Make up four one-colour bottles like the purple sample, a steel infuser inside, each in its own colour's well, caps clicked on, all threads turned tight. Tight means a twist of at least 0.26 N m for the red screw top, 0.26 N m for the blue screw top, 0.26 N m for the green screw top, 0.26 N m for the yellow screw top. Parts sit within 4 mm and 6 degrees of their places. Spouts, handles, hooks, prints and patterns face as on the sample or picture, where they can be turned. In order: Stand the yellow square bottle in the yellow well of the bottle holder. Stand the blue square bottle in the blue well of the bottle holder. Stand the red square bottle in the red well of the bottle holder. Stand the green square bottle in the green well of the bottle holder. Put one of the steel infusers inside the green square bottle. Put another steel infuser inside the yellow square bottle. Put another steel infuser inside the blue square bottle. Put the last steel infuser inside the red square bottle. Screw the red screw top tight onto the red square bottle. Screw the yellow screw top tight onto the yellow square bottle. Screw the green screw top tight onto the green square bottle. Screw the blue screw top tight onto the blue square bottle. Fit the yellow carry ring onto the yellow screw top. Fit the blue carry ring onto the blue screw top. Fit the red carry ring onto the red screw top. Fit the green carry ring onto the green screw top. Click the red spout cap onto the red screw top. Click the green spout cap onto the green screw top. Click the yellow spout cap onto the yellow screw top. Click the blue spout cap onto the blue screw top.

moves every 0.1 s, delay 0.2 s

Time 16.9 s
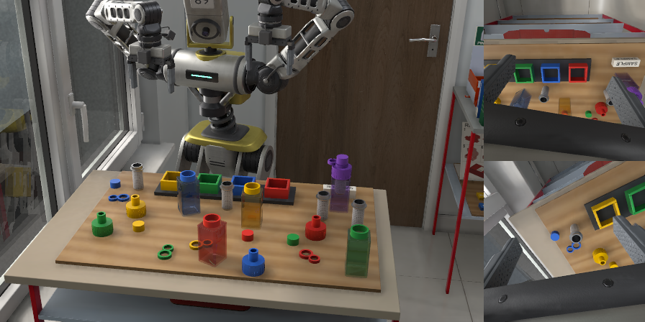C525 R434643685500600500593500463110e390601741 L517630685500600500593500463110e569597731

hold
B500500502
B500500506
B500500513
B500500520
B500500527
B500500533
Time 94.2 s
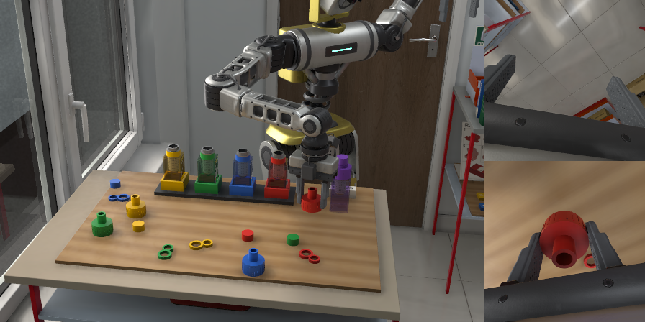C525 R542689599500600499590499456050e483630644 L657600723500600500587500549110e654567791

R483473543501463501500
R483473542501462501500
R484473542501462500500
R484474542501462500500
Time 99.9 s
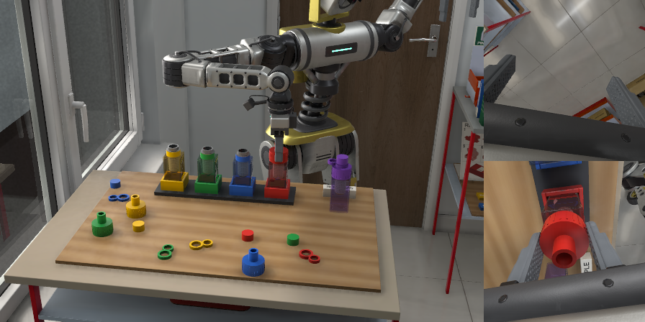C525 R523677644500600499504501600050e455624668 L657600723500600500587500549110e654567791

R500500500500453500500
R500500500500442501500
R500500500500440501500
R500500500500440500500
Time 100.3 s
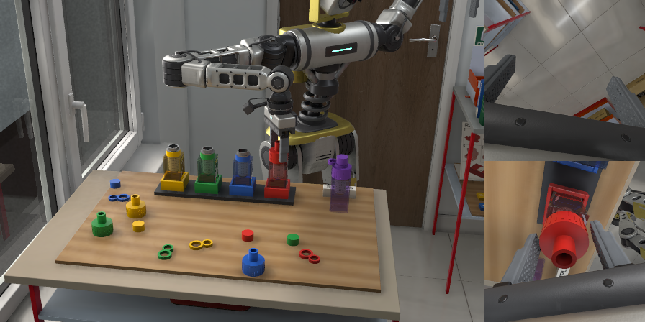C525 R523677644500600499458501591060e455624668 L657600723500600500587500549110e654567791

R500500500500440500500
R500499500500440500500
R500500500500440500500
R500500500500440500500
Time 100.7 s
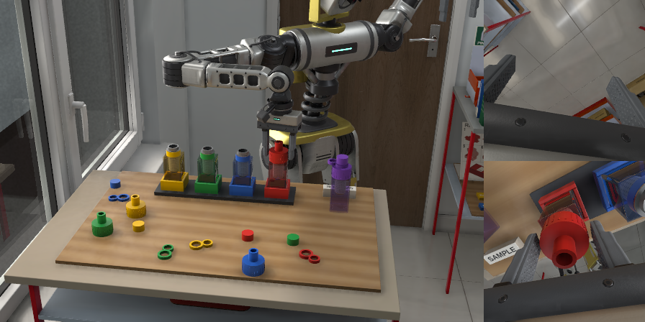C525 R523677644500600499403500524060e455624668 L657600723500600500587500549110e654567791

R500500500500439500500
R500500500500439500500
R500500500500440500500
R500500500500440500500
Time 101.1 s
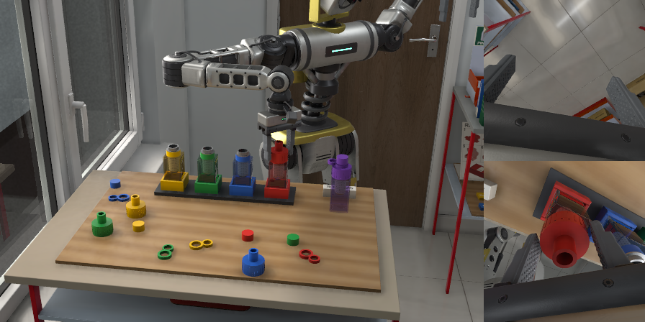C525 R523677644500600500421500439060e455624668 L657600723500600500587500549110e654567791

R500500500500440501500
R500500499500440500500
R500500500500440500500
R499500500500440500500
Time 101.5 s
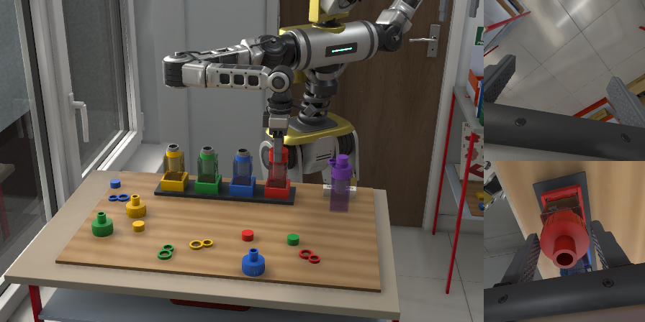C525 R523677644500600500498500400060e455624668 L657600723500600500587500549110e654567791

R500500500500440500500
R500500500500440500500
R500500500500439500500
R500500500500440500500
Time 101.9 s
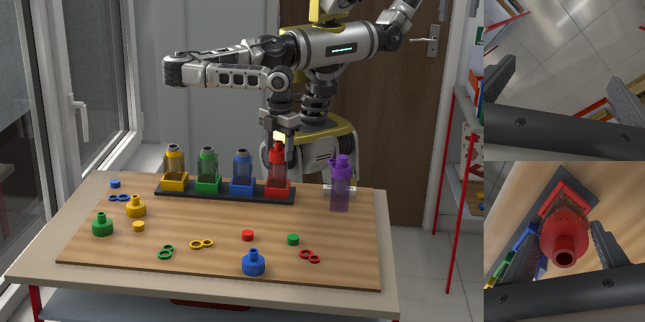C525 R523677644500600500569500428060e455624668 L657600723500600500587500549110e654567791

R500500500500440500500
R500500500500440501500
R500500500500440501500
R500500500500439500500
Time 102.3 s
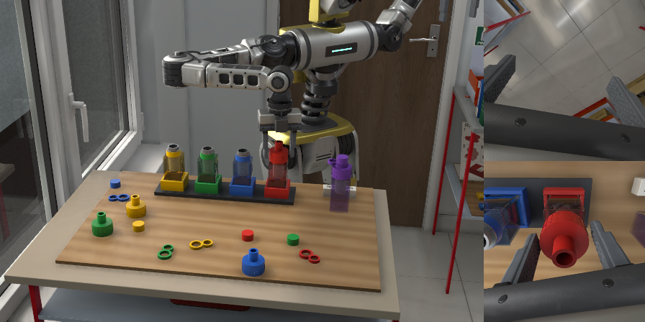C525 R523677644500600500598500520060e455624668 L657600723500600500587500549110e654567791

R500500500500444500484
R500500500500465500500
R500501500500487500500
hold
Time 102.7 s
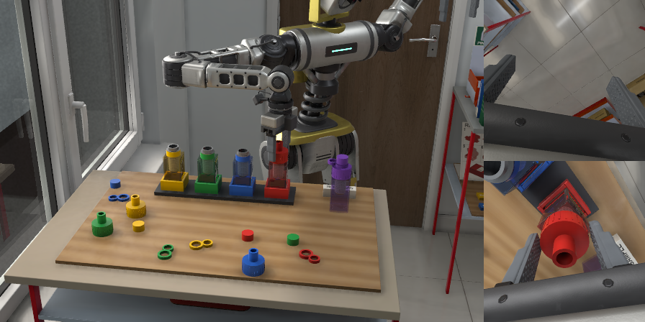C525 R523677644500600499557500582058e455624668 L657600723500600500587500549110e654567791

hold
hold
R500501500500524500500
R500501500500548500500
R500501500500558500500
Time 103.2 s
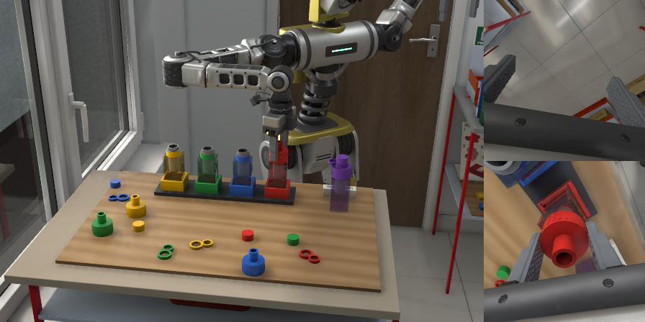C525 R523677644500600499550500586050e455624668 L657600723500600500587500549110e654567791

R500501500500559500500
R500501500500558499500
R500501500500558499500
R500501500500558500500
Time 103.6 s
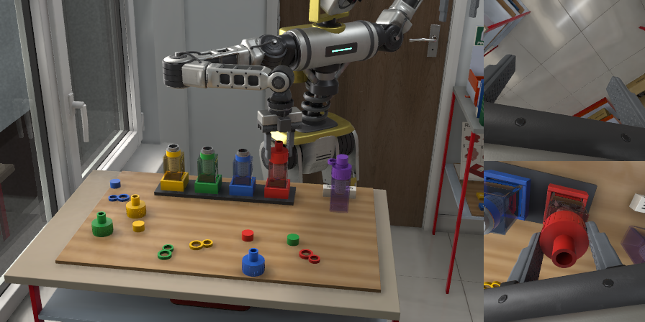C525 R523677644500600500598500519050e455624668 L657600723500600500587500549110e654567791

R500501500500558500500
R500501500500559499500
R500501500500559499500
R501501500500558500500
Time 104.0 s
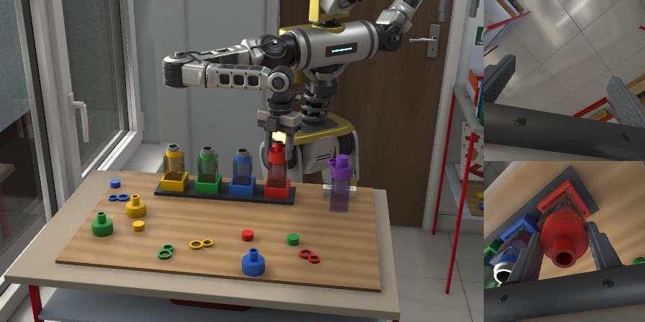C525 R523677644500600500585500447050e455624668 L657600723500600500587500549110e654567791

R501501500500558500500
R500501500499559500500
R500501500499559500500
R500501499499558500500
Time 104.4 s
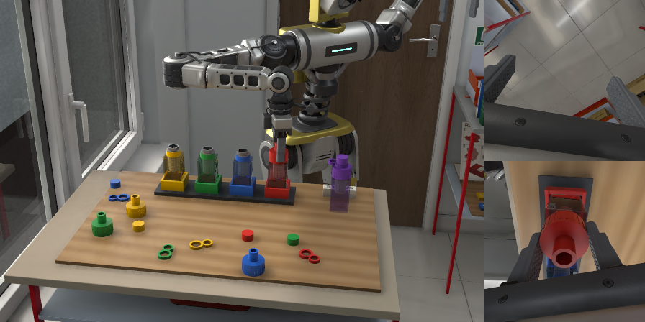C525 R523677644500600500503500400050e455624668 L657600723500600500587500549110e654567791

R500501499500558500500
R500501499500558500500
R500501500499558500500
R500501500499559500500
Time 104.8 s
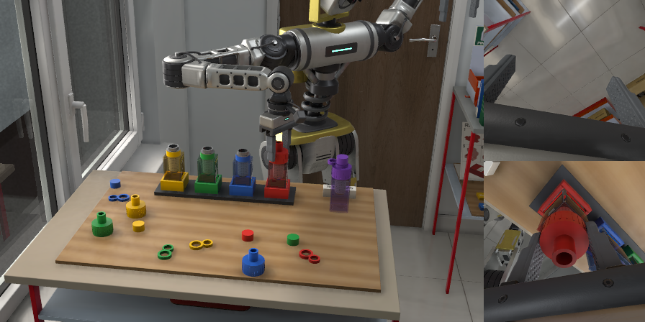C525 R523678644500600500425500433050e455624668 L657600723500600500587500549110e654567791

R500501500500559500500
R500501499500558500500
R500501500500558500500
R500501500500558500500
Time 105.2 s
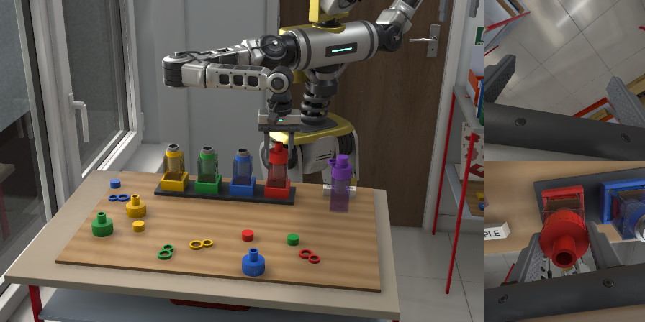C525 R523678644500600500401500514050e455624668 L657600723500600500587500549110e654567791

R500501500500558500500
R500501500500559500500
R500501500500555500500
R500501500500534500500
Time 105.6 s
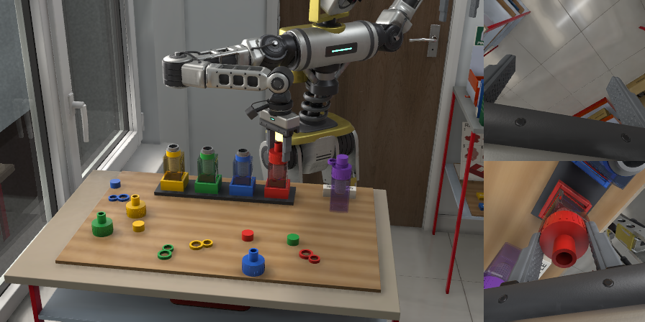C525 R523678644500600500446501584050e455624668 L657600723500600500587500549110e654567791

R500501500500512500500
hold
hold
R500500500500500500510
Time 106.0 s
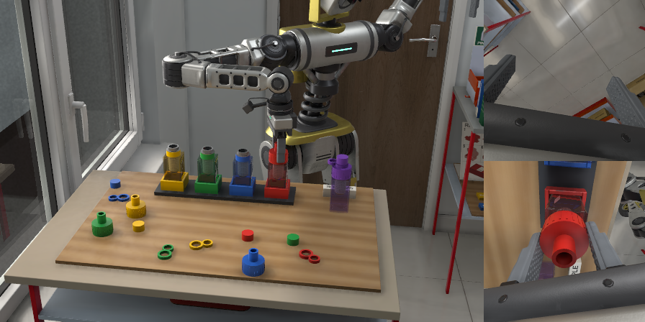C525 R523678644500600499485501599050e455624668 L657600723500600500587500549110e654567791

hold
hold
hold
R500500500500496500500
R500500500500477500500
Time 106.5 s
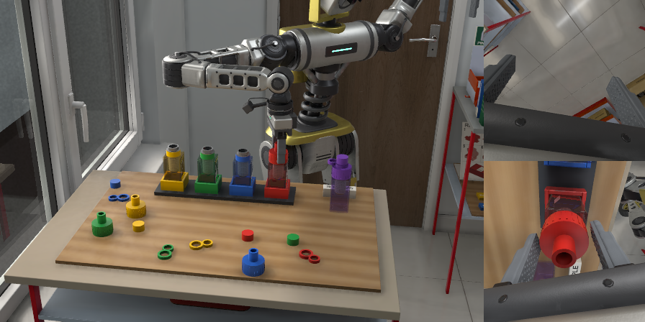C525 R523678644500600499485501599060e455624668 L657600723500600500587500549110e654567791

R500500500500457500500
R500500500500447501500
R500500500500445501500
R500500500500445500500
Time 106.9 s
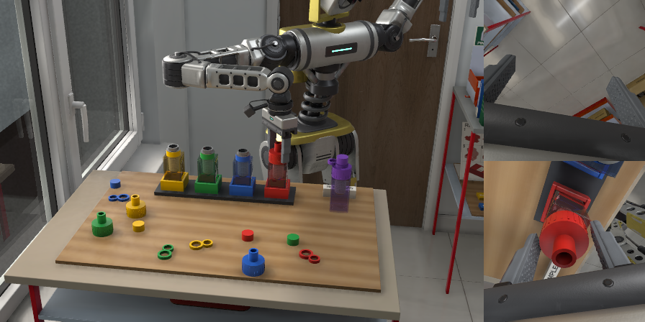C525 R523678644500600500454501589060e455624668 L657600723500600500587500549110e654567791

R500500500500445500500
R500500500500445500500
R500500500500445500500
R500500500500446500500
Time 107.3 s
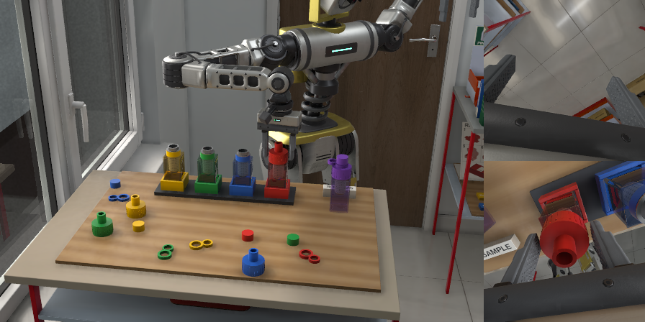C525 R523678644500600499401500517060e455624668 L657600723500600500587500549110e654567791

R500500500500449500500
R500500500500468500500
R500500500500488500500
hold
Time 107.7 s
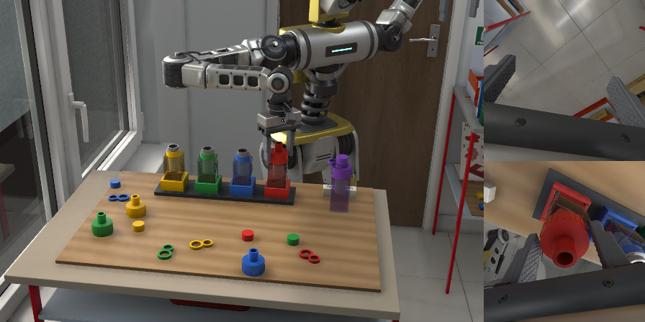C525 R523678644500600500417500445060e455624668 L657600723500600500587500549110e654567791

R500500500500500500484
hold
hold
hold
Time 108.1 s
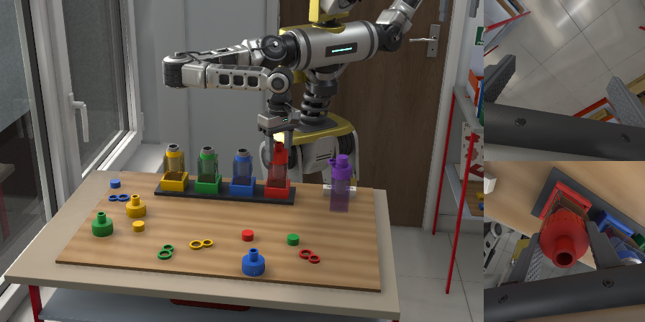C525 R523678644500600500419500441050e455624668 L657600723500600500587500549110e654567791

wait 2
R500500500500509500500
R500500500500519500500
R500501500500527500500
R500501500500531500500
R500501500500528500500
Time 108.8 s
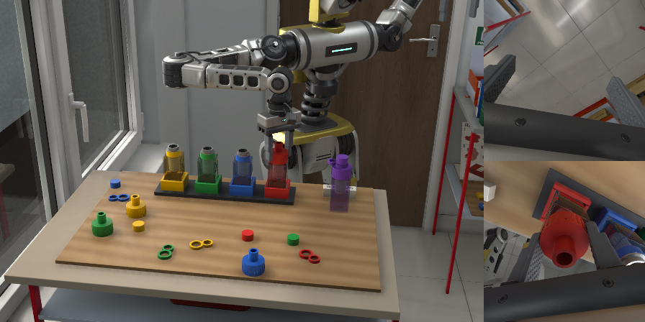C525 R523678644500600500412500453050e455624668 L657600723500600500587500549110e654567791

R500500500500522500500
R500500500500516500500
R500500500500513500500
R500500500500512500500
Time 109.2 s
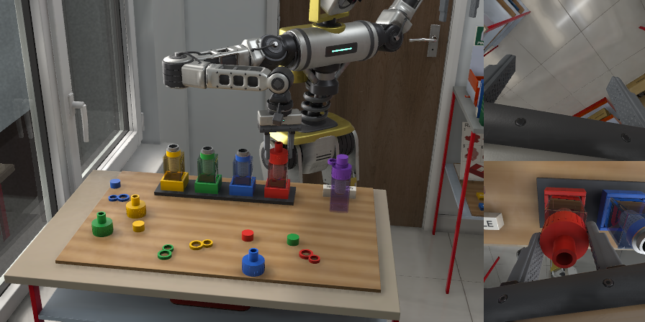C525 R523678644500600500400500491050e455624668 L657600723500600500587500549110e654567791

R500500500500512500500
R500500500500511500500
R500500500500511500500
R500500500500511500500
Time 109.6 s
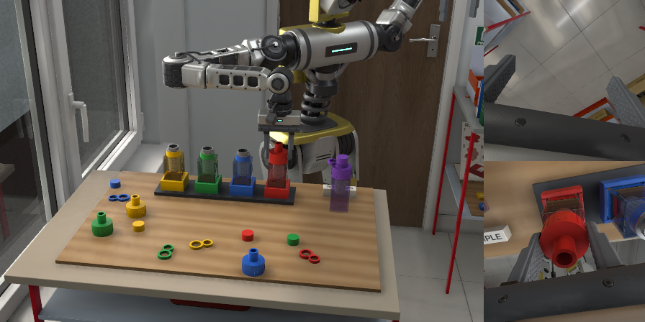C525 R523678644500600500401500510050e455624668 L657600723500600500587500549110e654567791

R500500500500512500500
R500500500500512500500
R500500500500511500500
R500500500500511500500
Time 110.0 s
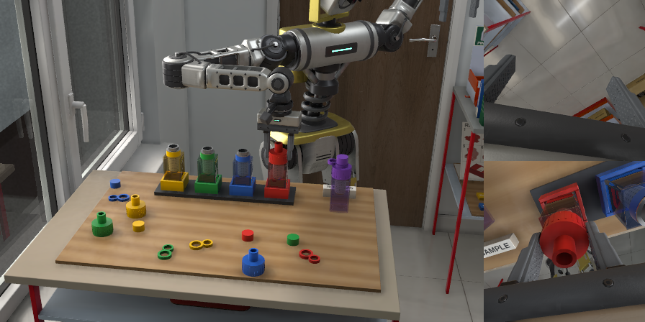C525 R523678644500600500404500527050e455624668 L657600723500600500587500549110e654567791

R500501500500512500500
R500500500500512500500
R500500500500511500500
R501500500500511500500
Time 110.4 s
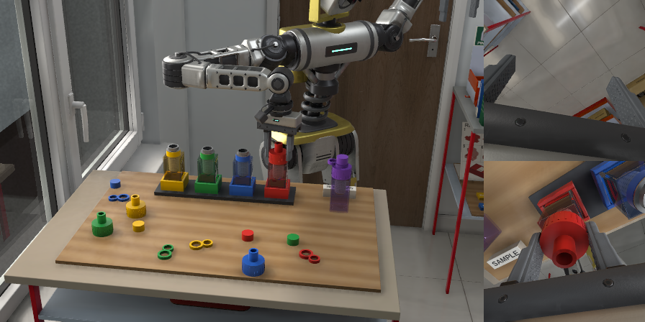C525 R523678644500600500410500543050e455624668 L657600723500600500587500549110e654567791

R501500500500511500500
R500500500500509500500
R500500500500506500500
R500500500500505500500
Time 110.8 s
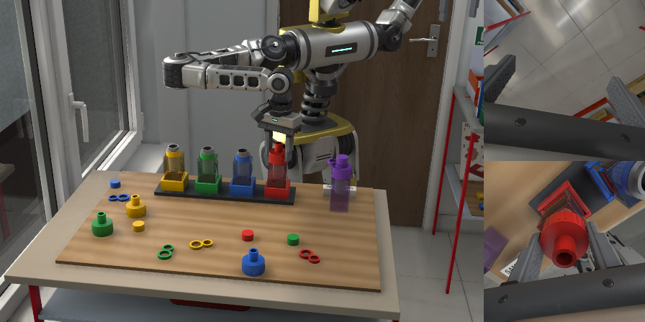C525 R523678644500600500418500557050e455625668 L657600723500600500587500549110e654567791

R500500500500504500500
R500500500500504500500
R500500500500504500500
R500500500500505500500
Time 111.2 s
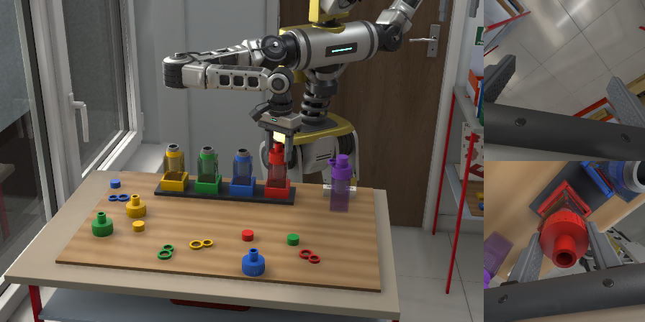C525 R523678644500600500423500563050e455625668 L657600723500600500587500549110e654567791

R500500500500505500500
R500500500500504500500
R500501500500504500500
R500501500500505500500
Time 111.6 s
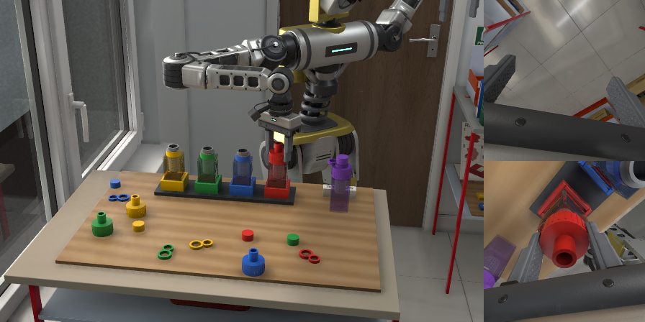C525 R523678644500600500427500568050e455625668 L657600723500600500587500549110e654567791

R500500500500505500500
R500500500500508500500
R500500500500510500500
R500500500500509500500
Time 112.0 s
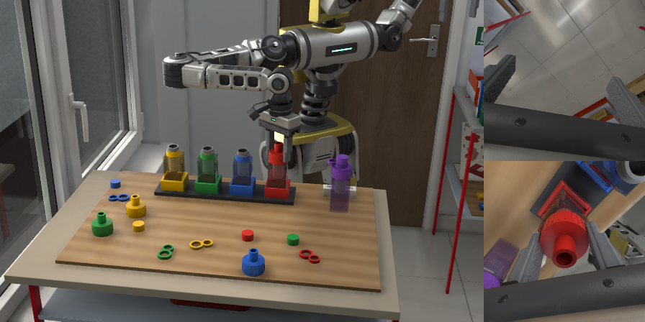C525 R523678644500600500431500572050e455625668 L657600723500600500587500549110e654567791

R500500500500499500500
hold
hold
hold
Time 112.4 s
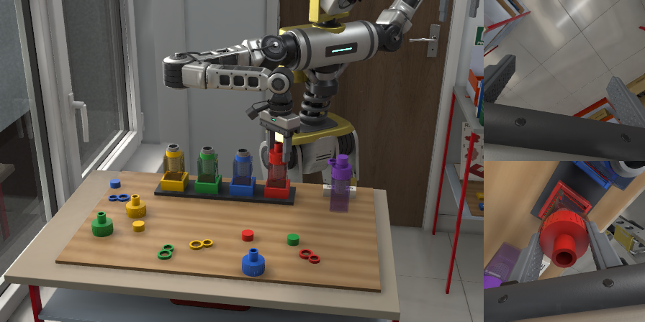C525 R523678644500600500435500576050e455625668 L657600723500600500587500549110e654567791

hold
R500500500500500500511
hold
hold
hold
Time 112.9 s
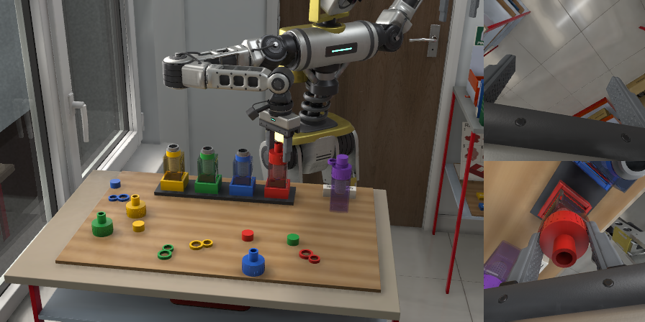C525 R523678644500600500434500575051e455625668 L657600723500600500587500549110e654567791

R500497500
R500484500
R498471500500498500500
R492462498500493500500
R482463496500487500500
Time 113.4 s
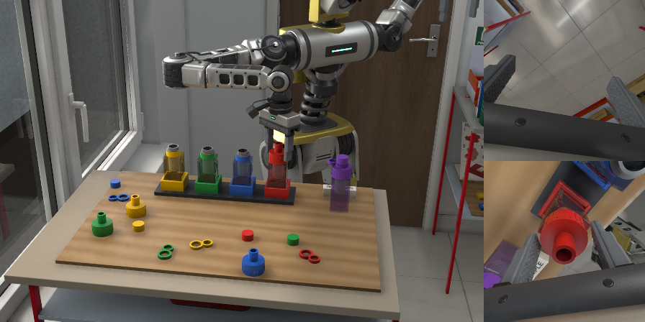C525 R523675644500600500434500575061e455624668 L657600723500600500587500549110e654567791

R468482492500476500500
R455502489501466500506
R449511488501461500500e487467544
R448513487500459500500
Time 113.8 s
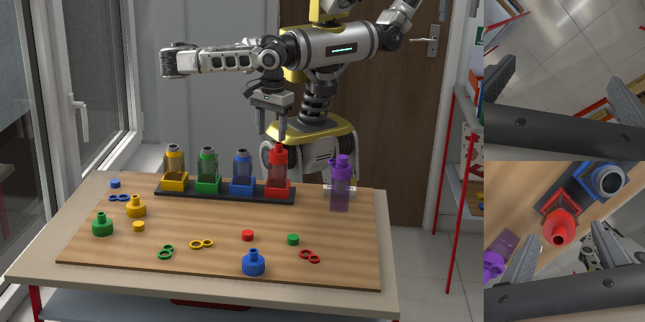C525 R515662642500600499420500559061e451617675 L657600723500600500587500549110e654567791

R448513487499458500500
R447513487499458500500
R448513487500459500500
R448513487500459501500
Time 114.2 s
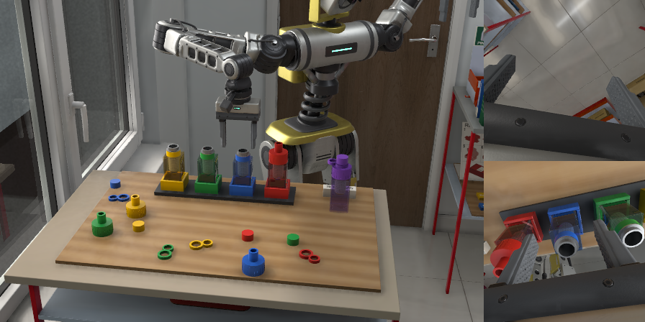C525 R493667636500600500400500505067e447605691 L657600723500600500587500549110e654567791

R448512488500459501500
R448512488500459500500
R448513487499458500500e498509499
R448513487499458500500e498511496
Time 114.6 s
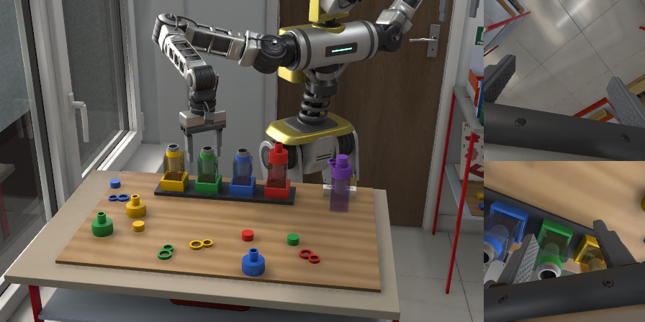C525 R470673630500600500415500447067e446604697 L657600723500600500587500549110e654567791

R448513487500459501500e499511491
R448513487500459501500e500512487
R450515487500460500500
R455517489500463500500
